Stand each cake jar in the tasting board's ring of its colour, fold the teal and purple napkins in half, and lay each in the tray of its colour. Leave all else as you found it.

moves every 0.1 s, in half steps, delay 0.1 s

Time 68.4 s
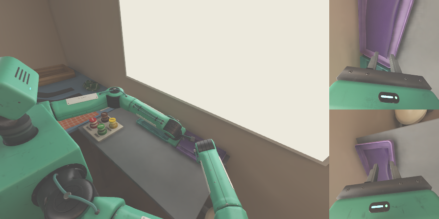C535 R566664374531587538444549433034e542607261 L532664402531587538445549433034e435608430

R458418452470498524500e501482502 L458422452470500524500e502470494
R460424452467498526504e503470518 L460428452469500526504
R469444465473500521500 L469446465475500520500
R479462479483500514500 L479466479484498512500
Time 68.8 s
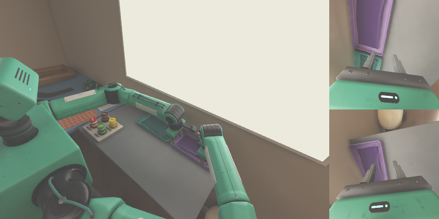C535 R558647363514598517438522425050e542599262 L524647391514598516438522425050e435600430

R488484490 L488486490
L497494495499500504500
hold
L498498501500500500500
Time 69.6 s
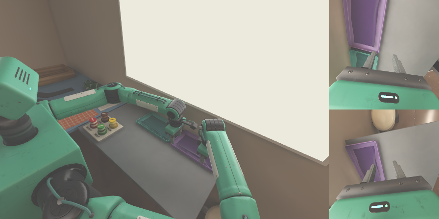C535 R557645362511598514438518424050e542598262 L522645390511598513437517424050e435600429

hold
hold
hold
hold
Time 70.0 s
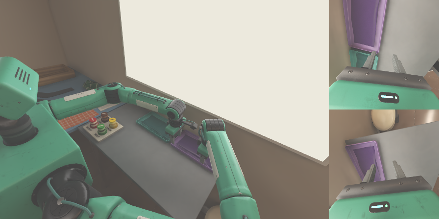C535 R557645362511598514438518424050e542598262 L522645390511598513437517424050e435600429

hold
hold
hold
hold
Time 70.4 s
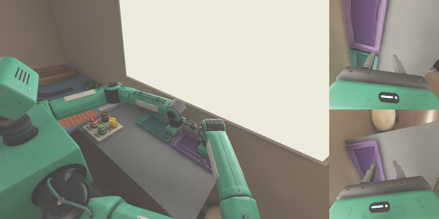C535 R557645362511598514438518424050e542598262 L522645390511598513437517424050e435600429

done
